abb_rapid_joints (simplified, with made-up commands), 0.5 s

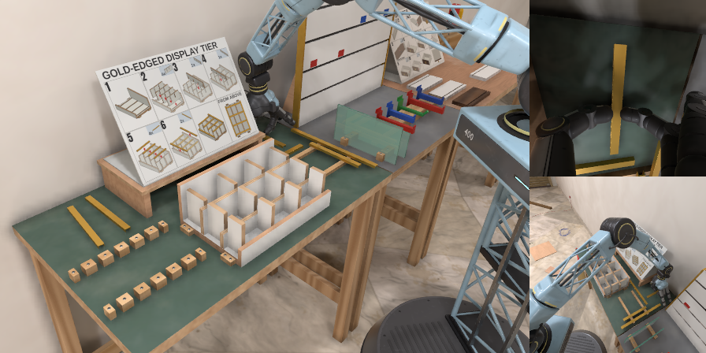R joints 32 66 -25 79 21 42 83, 555 -602 7, -14 -9 -99, -78 -60 17, 10, tips 0 -19 157, 30 115 165, 0 14 160, -30 115 165. Torso joints 586. Base. Camera 794 799 768, -15 -82 -55, -99 15 3
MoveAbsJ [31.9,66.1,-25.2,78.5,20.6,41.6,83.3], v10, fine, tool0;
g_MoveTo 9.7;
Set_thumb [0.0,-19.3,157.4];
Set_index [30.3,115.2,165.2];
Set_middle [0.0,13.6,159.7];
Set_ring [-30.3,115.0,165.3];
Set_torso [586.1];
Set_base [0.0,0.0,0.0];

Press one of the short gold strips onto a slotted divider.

MoveAbsJ [30.6,59.6,-27.2,80.7,19.3,46.1,83.0], v200, fine, tool0;
g_MoveTo 0.0;
Set_thumb [0.0,-14.3,155.4];
Set_index [30.3,114.2,164.9];
Set_middle [0.0,7.3,156.8];
Set_ring [-30.3,114.2,166.0];
